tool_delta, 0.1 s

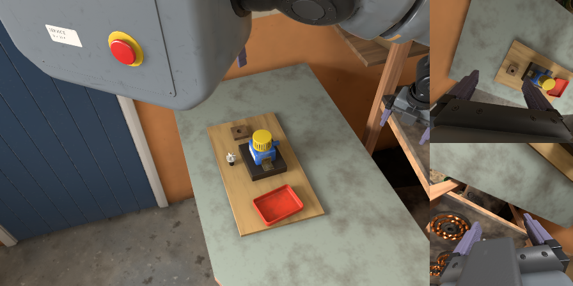R 430 750 669, 3 99 16, -78 -8 63, 94. L -4 717 1001, 11 99 1, 49 -5 -87, 94. Base. Camera 998, -7 75 66, 100 9 0

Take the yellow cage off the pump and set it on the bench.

R500500500500500500500 L500500500500500500500 B501499492
